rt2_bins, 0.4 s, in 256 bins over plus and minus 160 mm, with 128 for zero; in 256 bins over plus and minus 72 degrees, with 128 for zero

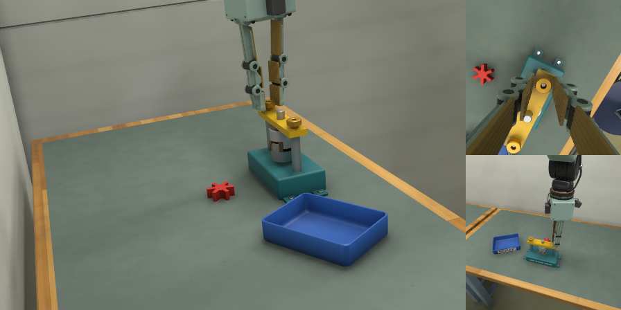R 780 -137 163, 0 0 -100, -96 -29 0, 34. Camera 1197 1045 510, -25 -90 -35, -95 30 -10

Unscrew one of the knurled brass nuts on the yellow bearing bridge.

0 128 128 128 128 128 64 207
